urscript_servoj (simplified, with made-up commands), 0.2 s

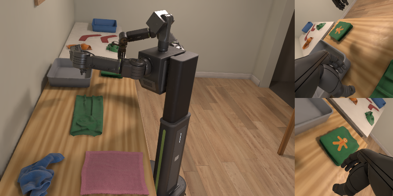R joints 110 36 -118 87 -96 74 -89, 593 -209 201, -20 17 -96, 74 -62 -26, 40, tips 13 13 104, 18 66 105, 3 66 105, -10 66 102, -23 68 92. L joints 96 41 -104 80 112 -53 -30, 597 154 186, -4 8 -100, -47 88 9, 40, tips 13 -13 105, 18 -66 105, 4 -65 105, -10 -66 102, -23 -68 92. Torso joints 732. Base. Camera -852 1335 964, 53 -72 -46, -77 -63 10
right: servoj([1.9124, 0.6251, -2.0618, 1.5251, -1.6715, 1.2935, -1.5477])
right: rq_move(129)
right: set_thumb([0.013, 0.013, 0.104])
right: set_index([0.018, 0.066, 0.105])
right: set_middle([0.003, 0.066, 0.105])
right: set_ring([-0.010, 0.066, 0.102])
right: set_little([-0.023, 0.068, 0.092])
left: servoj([1.6828, 0.7157, -1.8084, 1.4048, 1.9483, -0.9182, -0.5199])
left: rq_move(129)
left: set_thumb([0.013, -0.013, 0.105])
left: set_index([0.018, -0.066, 0.105])
left: set_middle([0.004, -0.065, 0.105])
left: set_ring([-0.010, -0.066, 0.102])
left: set_little([-0.023, -0.068, 0.092])
set_torso([0.732])
set_base([0.000, 0.000, 0.0000])

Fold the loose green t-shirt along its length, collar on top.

right: servoj([1.9179, 0.6261, -2.0618, 1.5369, -1.6738, 1.2976, -1.5382])
right: rq_move(127)
right: set_thumb([0.012, 0.013, 0.104])
right: set_middle([0.003, 0.065, 0.105])
right: set_ring([-0.010, 0.065, 0.102])
left: servoj([1.6859, 0.7261, -1.8090, 1.4176, 1.9462, -0.9156, -0.5170])
left: set_index([0.018, -0.065, 0.105])
left: set_little([-0.024, -0.068, 0.091])
set_base([-0.014, 0.016, -0.0001])
